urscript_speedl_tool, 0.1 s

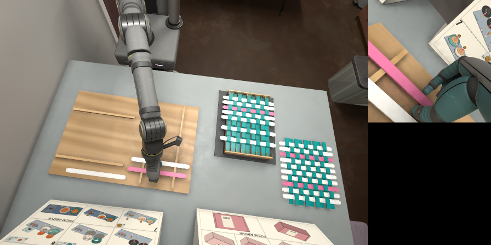R -67 665 39, 0 100 0, -13 0 -99, 12, tips 13 22 104, 13 56 105, 6 37 62. Base. Camera 690, 4 94 33, 100 -5 0

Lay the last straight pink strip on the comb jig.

speedl(in_tool([0.000, 0.000, 0.000, 0.00, 0.00, 0.00]), a=5)
rq_move(240)
set_thumb([0.000, 0.000, 0.000])
set_index([0.000, 0.000, 0.000])
set_middle([0.000, 0.000, 0.000])
set_base([0.000, 0.000, 0.00])
